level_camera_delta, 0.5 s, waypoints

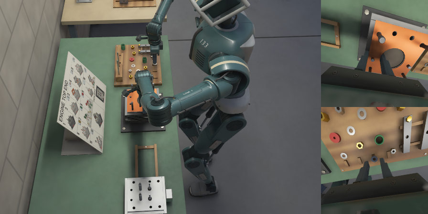R -24 1334 1391, 0 100 0, -6 0 100, 32. L -66 1290 1013, 1 100 0, -6 0 100, 33. Base. Camera 1382, 1 79 62, 100 -1 0

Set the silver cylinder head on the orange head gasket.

R500500500 L500496499500500500515 B500500500
